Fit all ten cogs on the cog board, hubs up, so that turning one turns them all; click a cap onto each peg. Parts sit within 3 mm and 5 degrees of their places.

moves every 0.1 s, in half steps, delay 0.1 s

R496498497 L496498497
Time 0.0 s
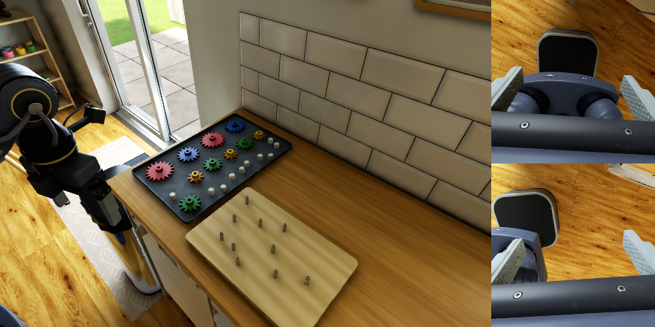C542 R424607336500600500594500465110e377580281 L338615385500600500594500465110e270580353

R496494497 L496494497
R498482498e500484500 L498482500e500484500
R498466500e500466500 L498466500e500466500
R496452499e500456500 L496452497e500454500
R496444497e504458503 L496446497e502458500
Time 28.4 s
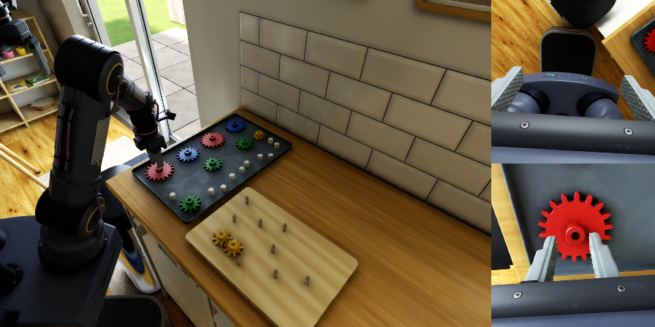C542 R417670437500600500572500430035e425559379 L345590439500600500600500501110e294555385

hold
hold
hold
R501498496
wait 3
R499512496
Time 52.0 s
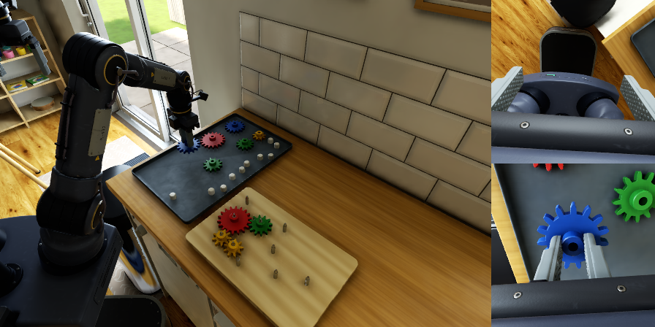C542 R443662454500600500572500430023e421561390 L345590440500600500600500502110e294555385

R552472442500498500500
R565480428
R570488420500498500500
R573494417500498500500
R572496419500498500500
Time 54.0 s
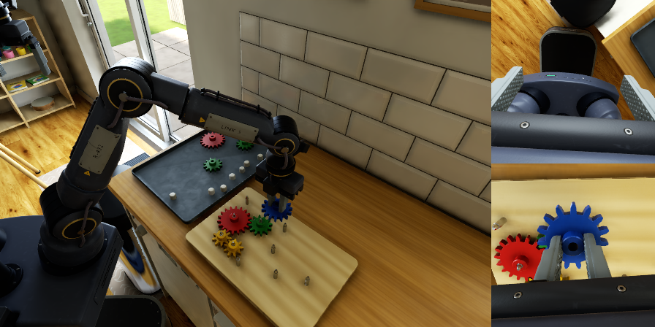C542 R515657377499600500577500437023e442569378 L345590439500600500600500502110e294555385

R511522486
R499516496
hold
hold
hold
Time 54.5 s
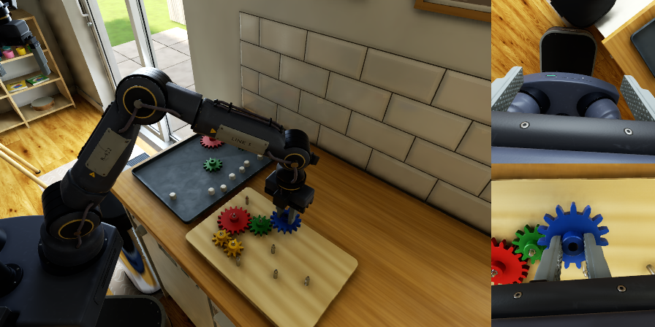C542 R519662373500600500578500437023e447573378 L345590439500600500600500502110e294555385

R498506500
R498514500
R498518500
R498518498500500498500
R496518497
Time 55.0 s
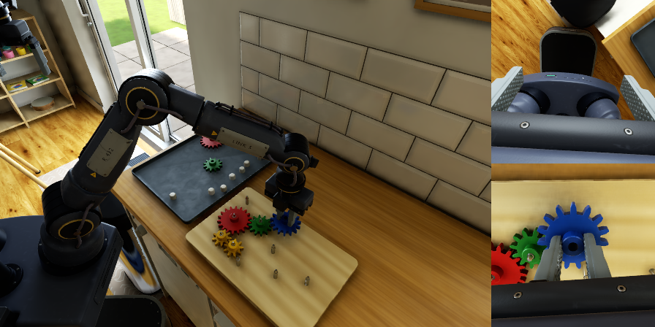C542 R519665373500600500578500437023e448574379 L345590439500600500600500502110e294555385

R496516497
R498508500
R498502498
hold
hold
R498506500
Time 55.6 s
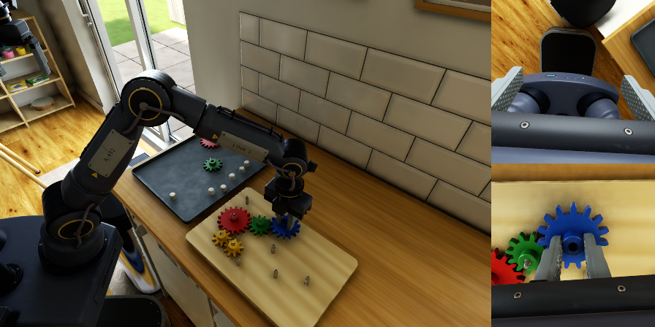C542 R519668373501600500578499437023e448574379 L345590439500600500600500502110e294555385

R498516500
R498522498
R498520498
R498512498
hold
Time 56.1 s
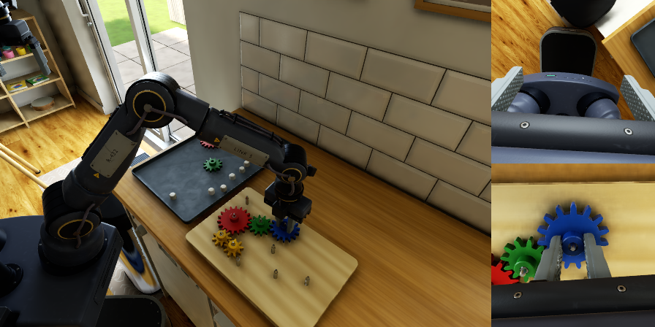C542 R519672373500600500578499437023e450576380 L345590439500600500600500502110e294555385

hold
R496498497500500500515
R496498497500500500513
hold
hold
hold
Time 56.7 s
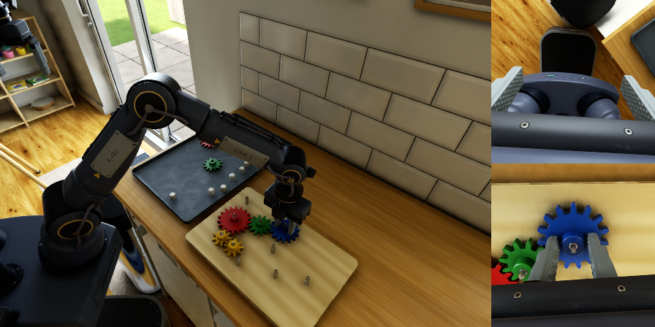C542 R519673373500600500578500437038e450576380 L345590439500600500600500502110e294555385

hold
R500496500
R500482500
R498468502
R497454520
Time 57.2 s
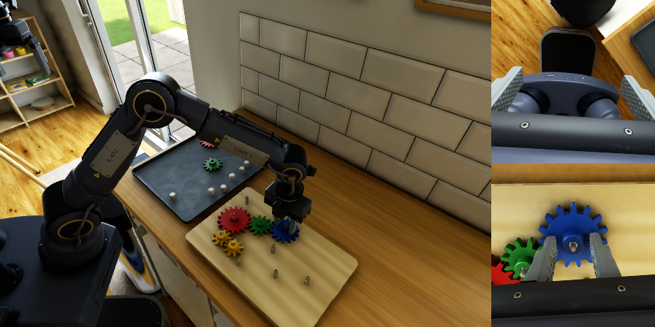C542 R519670373501600500578499437036e449575379 L345590439500600500600500502110e294555385

R494450546502500500500
R491462578502500498500
R488480599502500498500
R486492609502502498500
R484498609505502497500
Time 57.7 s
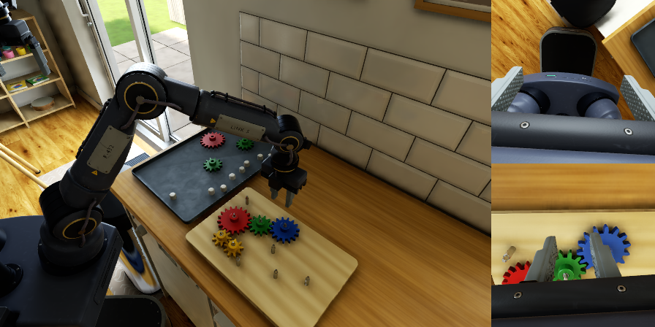C542 R517662394502600501577500437036e444572384 L345590439500600500600500502110e294555385

R479498612505502497500
R478498610505502497500
R477498612505502495500
R476498610507502495500
R472498607507502495500
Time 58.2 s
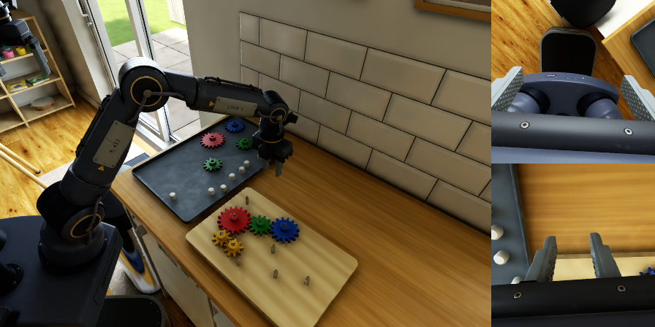C542 R512662424505600505576499435036e441574393 L345590439500600500600500501110e294555385

R470498609507502495500
R466498610507504495500
R466498608507504495500
R462498605505502495500
R461496603505502495500
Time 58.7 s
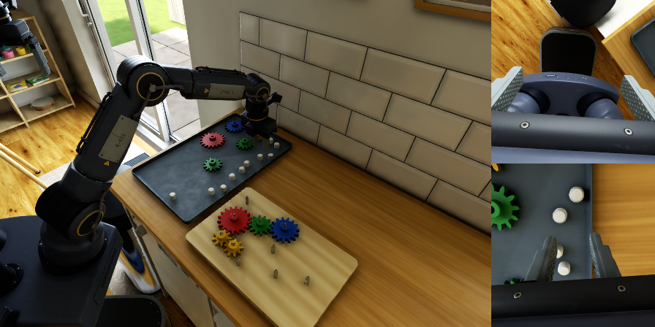C542 R503662453510599510574499433036e437578404 L345590439500600500600500502110e294555385

R458496605507502495500
R457498602507502495500
R452498604507502495500e473532554
R451498601505502495500e472536556
R449502599505502497500e477542553
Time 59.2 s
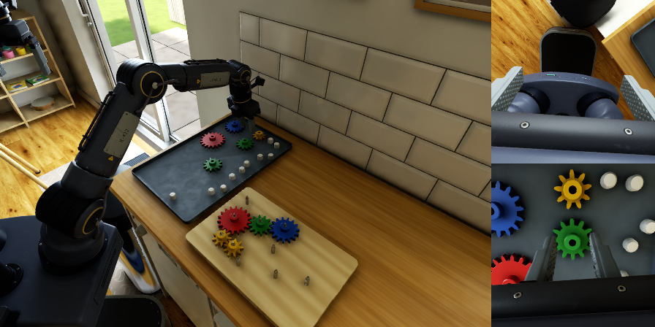C542 R493662478514598514573500432036e432583414 L345590439500600500600500502110e294555385

R450506595505502497500
R454516582
R460524570504500499500
R475528542504502499500
R487526520
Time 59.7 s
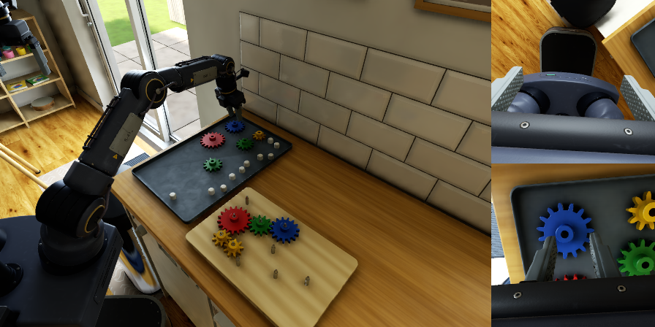C542 R481667501516597517572500430036e427597428 L345590440500600500600500502110e294555385

R493516505
hold
hold
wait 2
R501510496
R501524496
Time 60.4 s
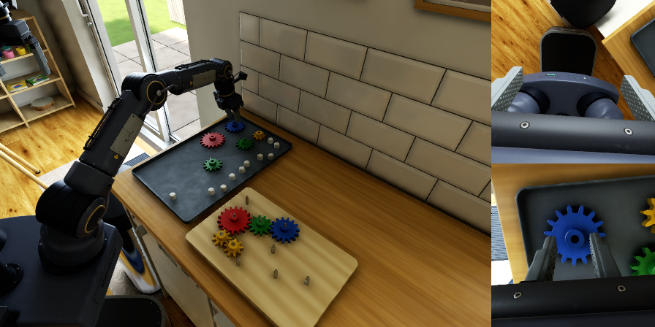C542 R480670502516597517572500430036e427598428 L345590439500600500600500502110e294555385

R499528496
R498522498
R498514498
hold
hold
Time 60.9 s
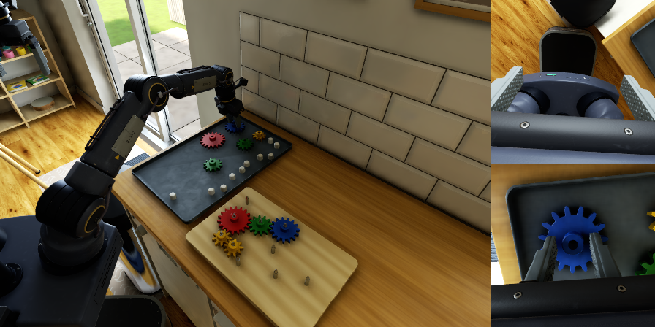C542 R481676502516597517572500430036e427600429 L345590439500600500600500502110e294555385

R498498498
R498498498500500498464
hold
R498496498500500500500
hold
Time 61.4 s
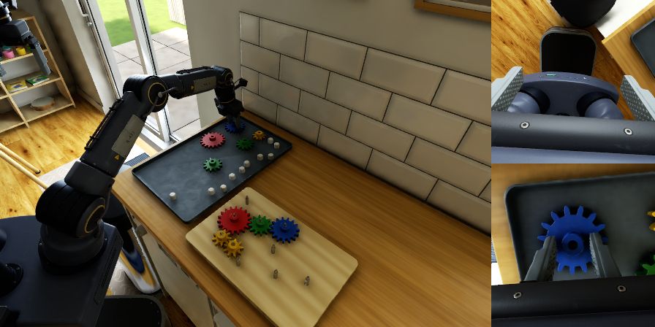C542 R481676502517597517572500430028e427600429 L345590439500600500600500502110e294555385

hold
hold
R496490497
R496478497
R499460496
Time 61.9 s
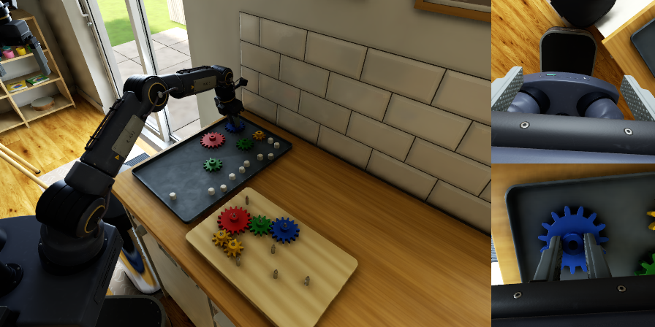C542 R481674502517597517572500430024e427599429 L345590439500600500600500502110e294555385

R500446490
R500444486
R501454480
R501472482
hold
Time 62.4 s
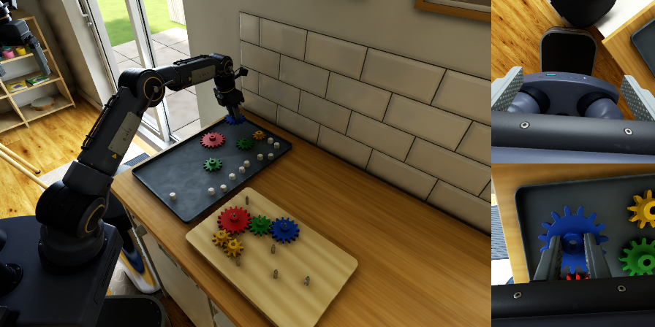C542 R481663498517597517572500430024e427593425 L345590439500600500600500502110e294555385

hold
hold
hold
R500480486
R503464470
R510462441
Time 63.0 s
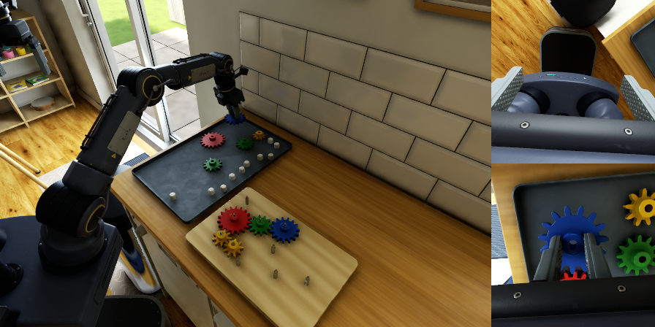C542 R482662498517597517572500430024e426591425 L345590440500600500600500502110e294555385

R514472415
R517480399500498500500
R521486388
R521492384
R521496386
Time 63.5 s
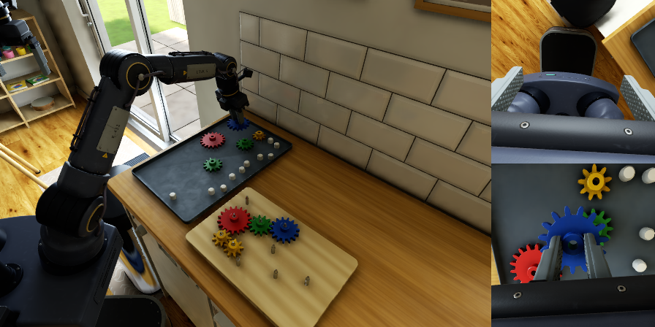C542 R486656476517597518572500431024e426575409 L345590439500600500600500502110e294555385

R521498384
R521496384
R519496388500498500500
R521496386
R521498386
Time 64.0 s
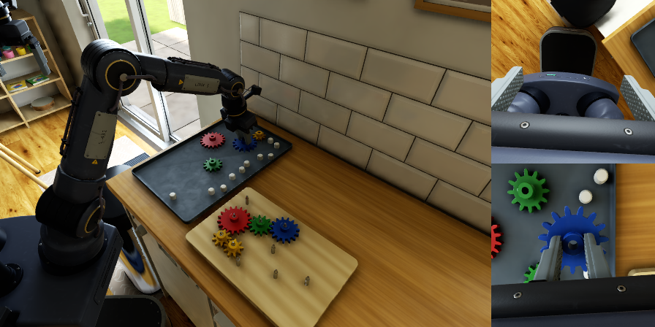C542 R492656446517597518573500431024e428564390 L345590439500600500600500502110e294555385

R521498384
R521498384498498500500
R521496384
R521496384
R521498386
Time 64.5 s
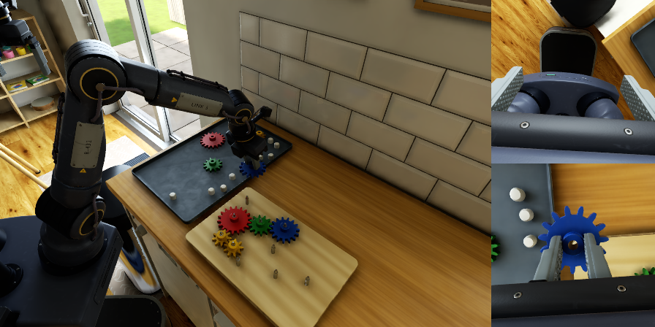C542 R499655413516597518574500432024e427559373 L345590439500600500600500502110e294555385

R521498384
R521498384500498500500
R519498386
R521498384
R521498388
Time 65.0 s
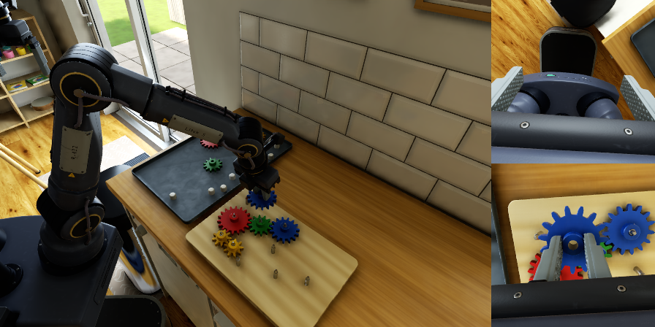C542 R505656383516597518574500433024e429559369 L345590439500600500600500502110e294555385

R521498386
R519504400
R516510417
R506520452
R501524480
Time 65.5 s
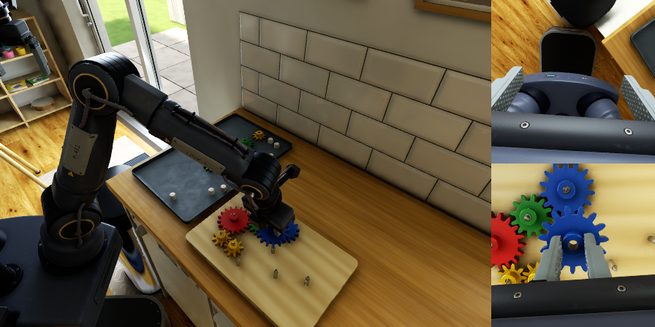C542 R511657358516597518574500433024e436563370 L345590439500600500600500502110e294555385

R499516496
R498506498
hold
hold
R496508499e509506510
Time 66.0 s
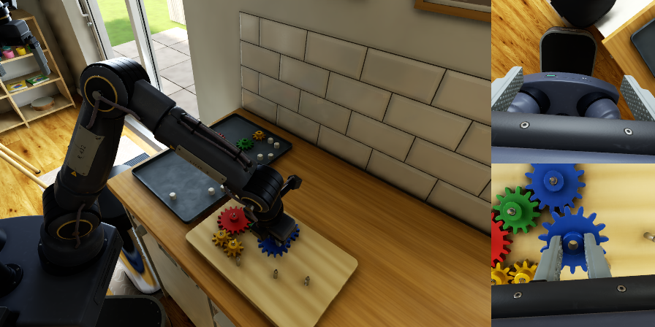C542 R511661357516597518574500433024e438564371 L345590439500600500600500502110e294555385

R496518499500498502500
R498520502
R498518500500500500500
R498516500
R496516497
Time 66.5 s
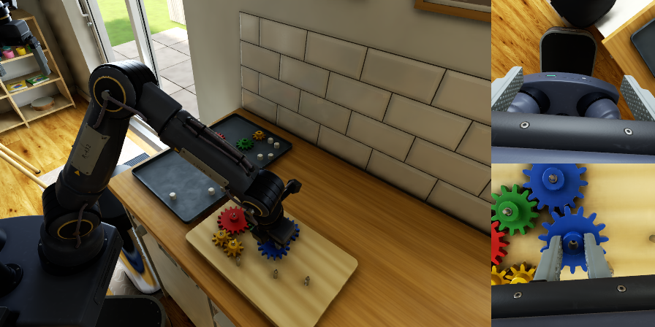C542 R511665357515597518575500433024e441567373 L345590439500600500600500501110e294555385

R498510498
hold
hold
hold
R498506498
R498516498
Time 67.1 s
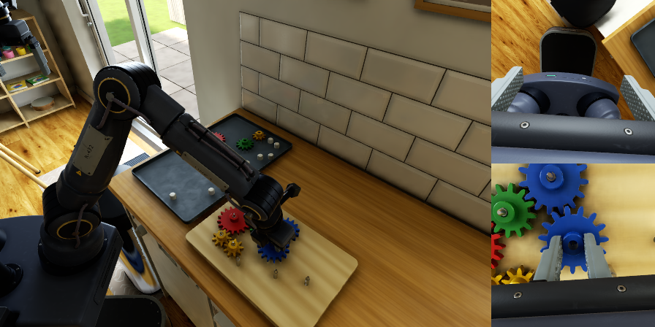C542 R511667357516597518575500433024e442567373 L345590439500600500600500502110e294555385

R496522499
R496520499
R498512498
hold
hold
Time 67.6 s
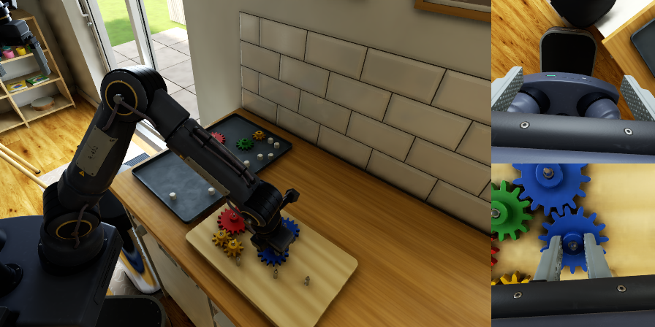C542 R511672357516597518575500433024e444569374 L345590439500600500600500502110e294555385

hold
R498500498500500500514
R498500498500500500512
hold
hold
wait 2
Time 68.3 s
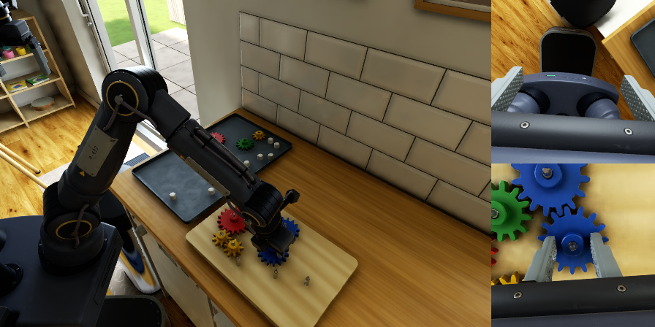C542 R511672357516597518575500433036e444569374 L345590439500600500600500501110e294555385

R496490499
R498476500
R498462510
R497454530
R494458558500500502500
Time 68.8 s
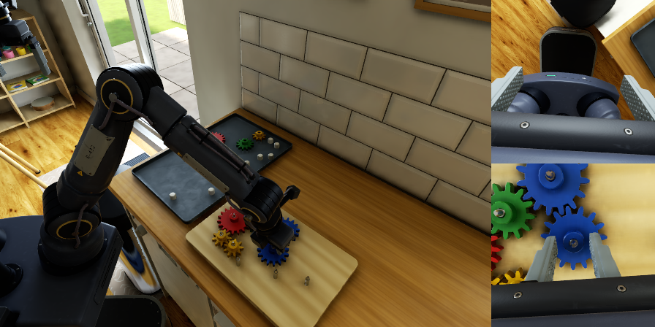C542 R510668358516597518575500433036e442567373 L345590439500600500600500502110e294555385

R490470584498500502500
R484486599495500503500
R479494602497502504500
R473498601497502506500
R470498596495500505500
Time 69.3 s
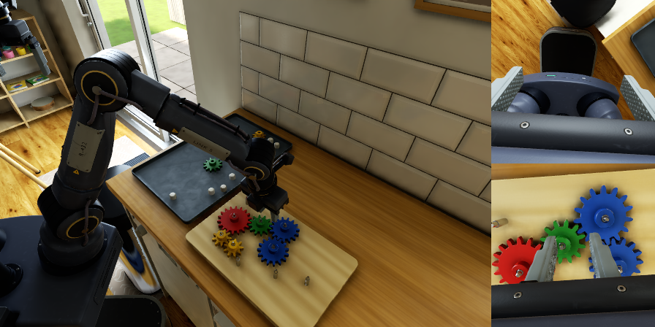C542 R507662382513598515574500433036e433562375 L345590439500600500600500502110e294555385

R464498597495500505500
R458498596495502505500
R452500593495502505500
R448500591493502505500
R443498588493502505500
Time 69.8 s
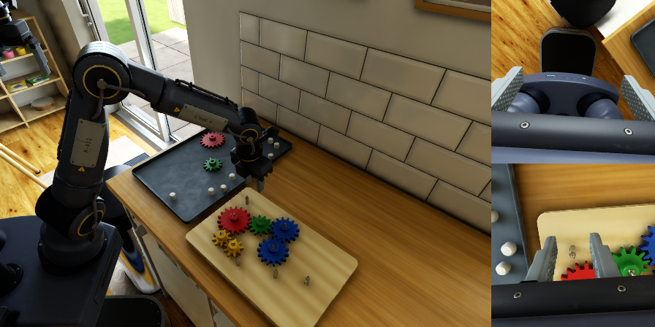C542 R498662405509599510573500432036e429561380 L345590439500600500600500502110e294555385

R437498585495502507500e480502535
R434498582495500507500
R430498582495500505500
R427502573495502505500
R421506570495502505500
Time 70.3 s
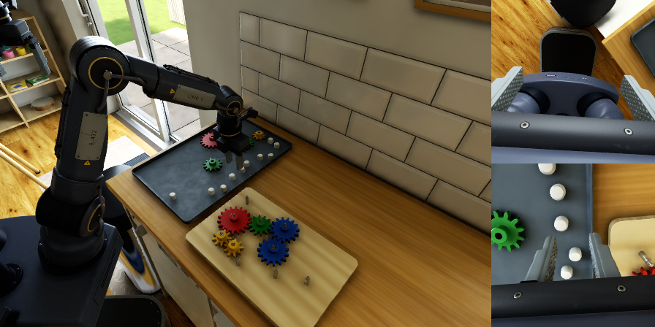C542 R480662430504600503573500431036e423562390 L345590439500600500600500502110e294555385

R427514561
R432524554497500504500
R452528535
R472528520500500502500
R487522508500500502500
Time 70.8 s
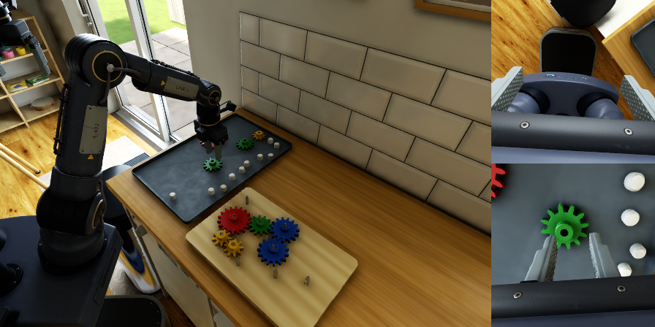C542 R465667443501600500572500430036e419563396 L345590439500600500600500502110e294555385

hold
R498500498
hold
hold
R497512495
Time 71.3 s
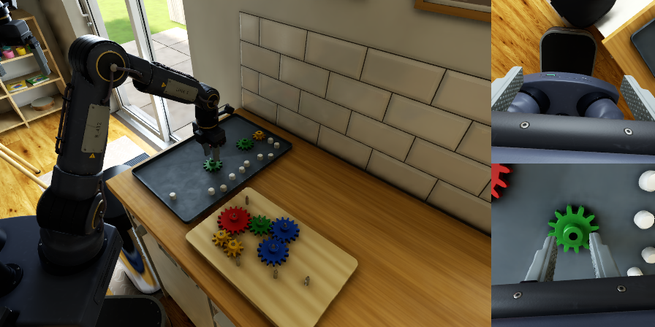C542 R463670444500600500572500430036e420565399 L345590439500600500600500502110e294555385

R497526495
R498528498
R498524498
R498514498
R496506497
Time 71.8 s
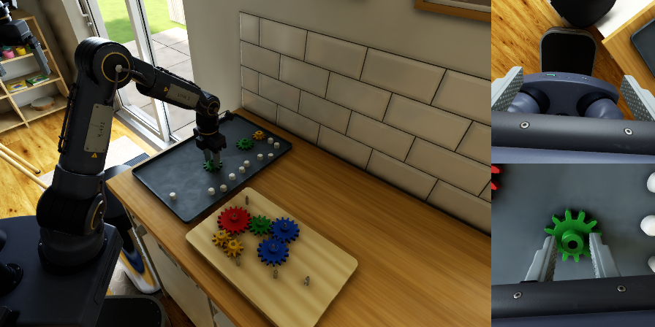C542 R463677444500600500572500430036e421567402 L345590439500600500600500502110e294555385

hold
hold
R500498498500500500464
hold
hold
hold
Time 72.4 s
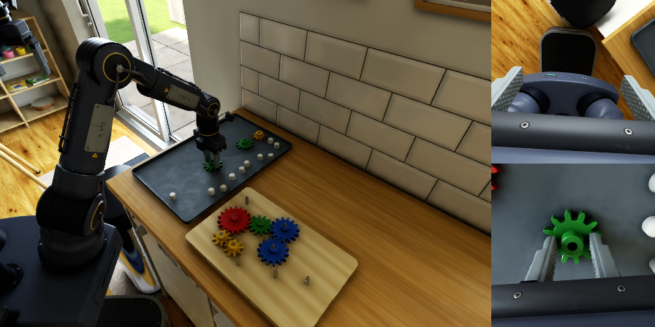C542 R463677444500600500572500430036e421567402 L345590439500600500600500502110e294555385

hold
hold
R498494500
R498484500
R498470498
R499454492
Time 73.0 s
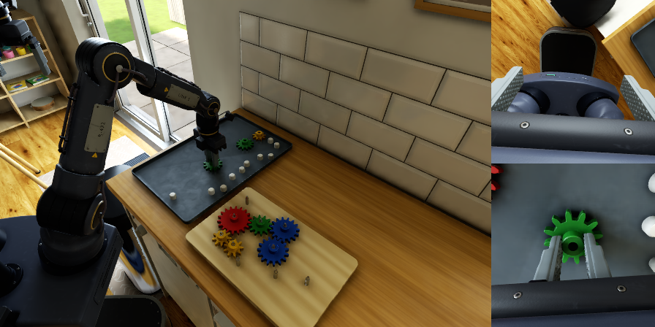C542 R463675444500600500572500430024e420566401 L345590439500600500600500502110e294555385

R502444488
R505450485
R505464483
R502482486
hold
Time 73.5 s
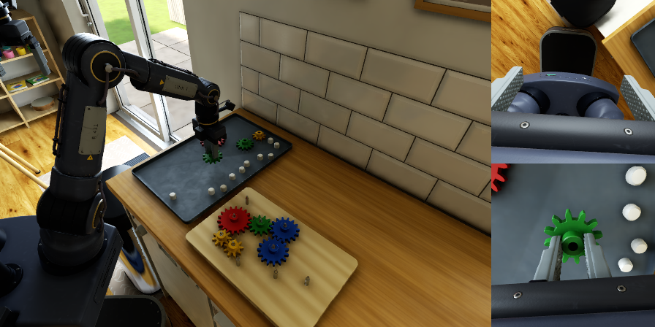C542 R464664441500600500572500430024e419562394 L345590439500600500600500502110e294555385

R498498498
hold
R499494496
R502482488
R508470475
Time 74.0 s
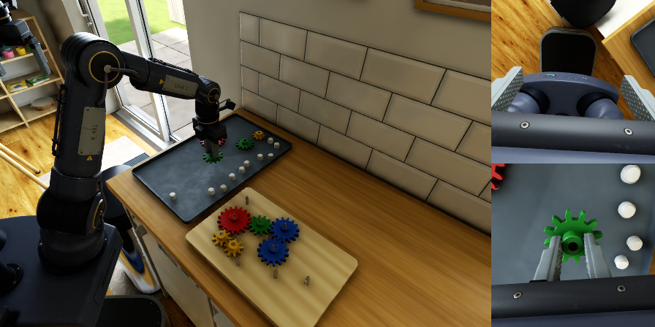C542 R465663440500600500572500430024e420561392 L345590440500600500600500502110e294555385

R518466450
R530470428
R537480413
R540488403500502500500
R541494399
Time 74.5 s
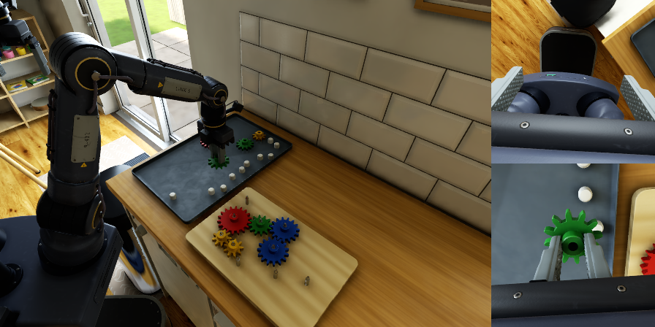C542 R473657422499600500572501430024e422558378 L345590439500600500600500501110e294555385

R543496400
R543498400
R543498398
R541498399
R541498399500502498500
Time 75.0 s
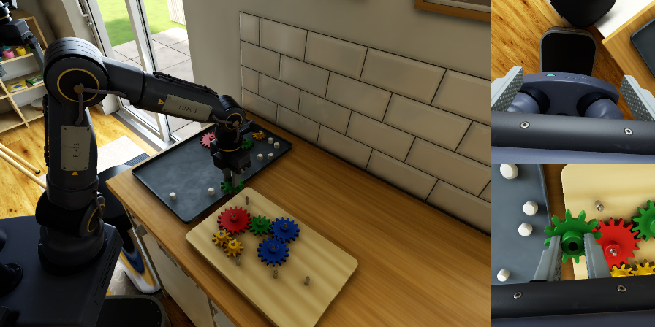C542 R485656396499600500571501430024e423557369 L345590439500600500600500502110e294555385

R541496399
R543496398498502500500
R543498400
R543500402
R540498403500502498500e539524533
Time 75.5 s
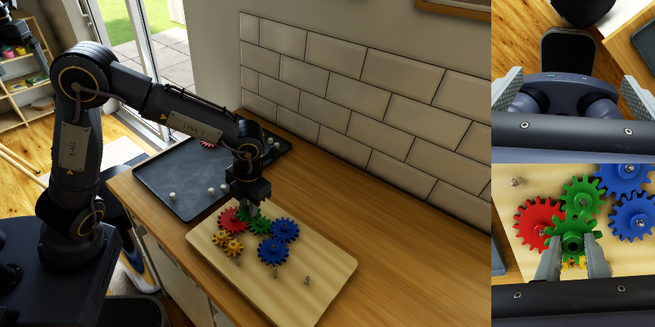C542 R497656370499600500570500429024e429560373 L345590439500600500600500502110e294555385

R541498401
R543498398
R543500400
R534506414
R528512430
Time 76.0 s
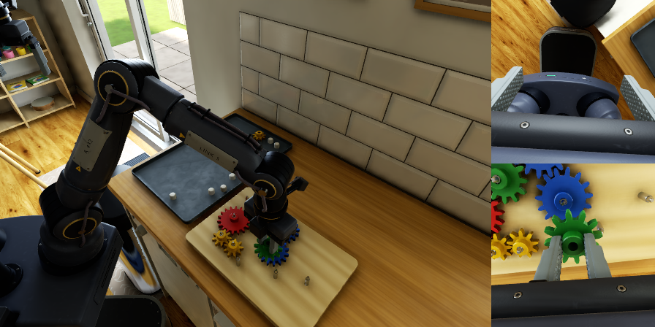C542 R507657347500600500570500428024e440567378 L345590439500600500600500502110e294555385

R515520458
R505522483
R498514498
R498504500
hold
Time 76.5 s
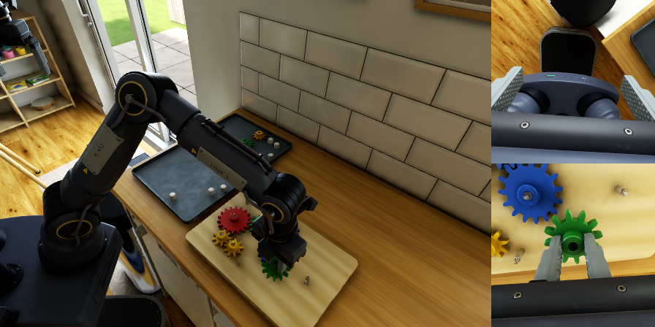C542 R510661340500600500570500428024e448573377 L345590439500600500600500502110e294555385

hold
R498508500500502502500
R498518500
R500520498
R498518498
R498516498
